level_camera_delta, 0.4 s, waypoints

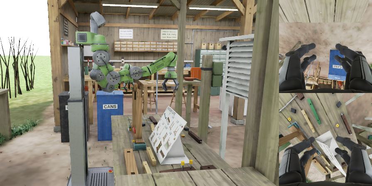R 247 286 1741, 0 100 0, 93 0 -36, 55, tips 18 -36 146, 18 35 146, -18 35 146, -18 -35 146. L -100 386 2338, 8 94 34, -99 11 -8, 52, tips 19 34 146, 18 -34 146, -18 -34 146, -18 34 146. Base. Camera 1364, 0 18 98, 100 -1 0

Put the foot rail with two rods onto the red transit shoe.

R500500498500500500501t500500500i500501500m500501500r500500500 L500499499500500500501i500499500m500499500r500500500 B493528567
